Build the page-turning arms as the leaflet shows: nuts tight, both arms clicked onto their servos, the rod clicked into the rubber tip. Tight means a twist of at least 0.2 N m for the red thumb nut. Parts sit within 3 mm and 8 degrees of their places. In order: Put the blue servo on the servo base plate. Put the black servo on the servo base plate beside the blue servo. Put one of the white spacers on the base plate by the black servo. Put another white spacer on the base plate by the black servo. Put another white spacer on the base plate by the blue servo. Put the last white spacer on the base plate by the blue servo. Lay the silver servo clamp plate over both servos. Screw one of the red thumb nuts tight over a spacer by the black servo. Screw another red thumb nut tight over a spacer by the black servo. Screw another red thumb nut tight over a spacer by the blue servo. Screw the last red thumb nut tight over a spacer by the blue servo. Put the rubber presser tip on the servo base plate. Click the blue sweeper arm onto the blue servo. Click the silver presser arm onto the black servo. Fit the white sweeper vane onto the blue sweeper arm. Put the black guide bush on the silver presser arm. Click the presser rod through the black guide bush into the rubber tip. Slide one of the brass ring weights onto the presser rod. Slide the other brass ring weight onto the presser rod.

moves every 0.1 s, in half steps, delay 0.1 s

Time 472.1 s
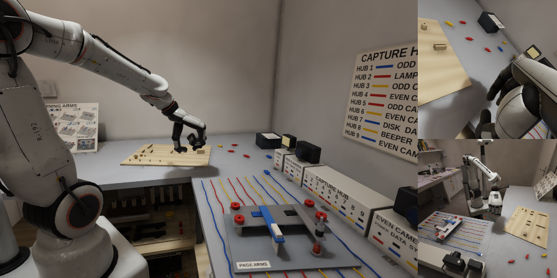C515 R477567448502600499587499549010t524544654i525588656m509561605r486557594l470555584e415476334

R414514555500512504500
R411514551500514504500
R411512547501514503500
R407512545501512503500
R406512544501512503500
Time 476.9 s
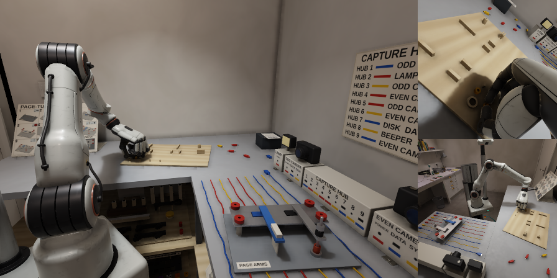C515 R405592488500600500599500513000t525552654i526580656m509561597r486557587l470557578e405486388

Rm500500496r500501496l500501497
R501496498m500500496r499501496l500501497
R501488498m500501497l500501497
R501482498i501494498m500502498r499502498
R501480498
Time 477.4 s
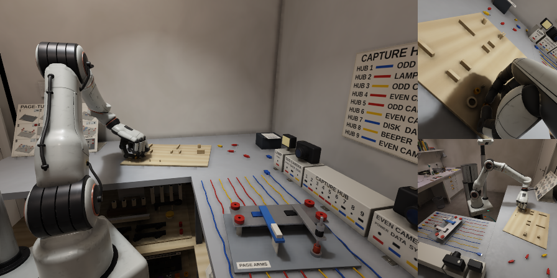C515 R405591487500600500599500513000t525552654i526580656m509561591r486558581l469559573e405486388

R501468498t501506498m500502498r500502499
R501444498
R506426496
R510420494
R518422491500498500500
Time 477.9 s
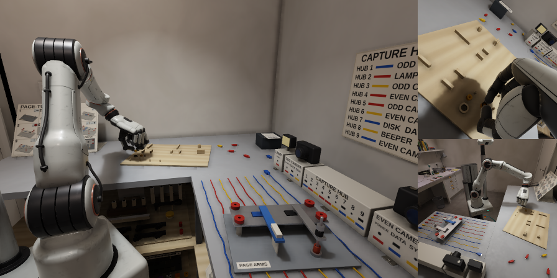C515 R406579487500600500599500513000t525552654i527579656m509564589r486560580l469559572e407484384

R527422487500496500500t500507497i500494497
R540424480500494500500
R553430471498492499500
R567442467498490499500t501506497r499501499
R578454461500488500500
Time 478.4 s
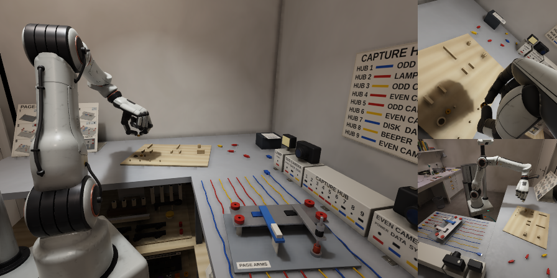C515 R415558483500600500598500517000t524553654i526579656m509564589r486560580l469559572e412479373

R585468456500488500500
R593480451500488500500
R598490449501486498500
R600496450501486498500
R600500450501486498500
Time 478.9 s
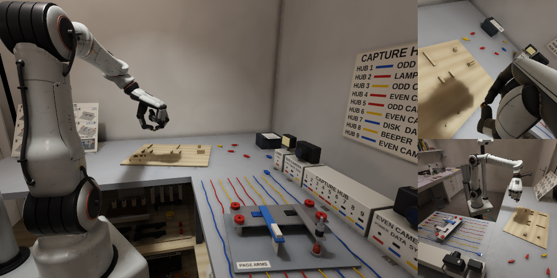C515 R439551471499600500595501530000t524552654i526579656m509564589r485561580l469559572e419475354

R600500450499486497500
R600498446501486498500
R598498445501486498500
R597498442501486498500
R593500442501488498500
